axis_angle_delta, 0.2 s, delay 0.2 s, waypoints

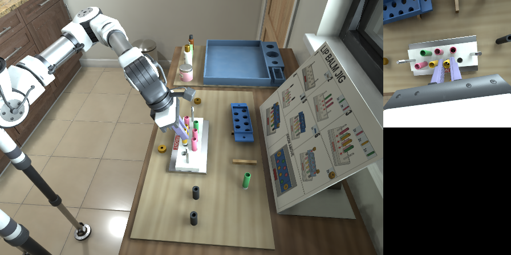R 680 -197 88, 37 -16 -91, -38 -92 1, 15. Camera 509 -675 612, 27 66 -70, 92 -40 -3

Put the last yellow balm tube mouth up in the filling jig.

position: 0.1 0.2 -0.8; rotation: -0.58 0.33 -0.75 0.5; gripper: 0.9
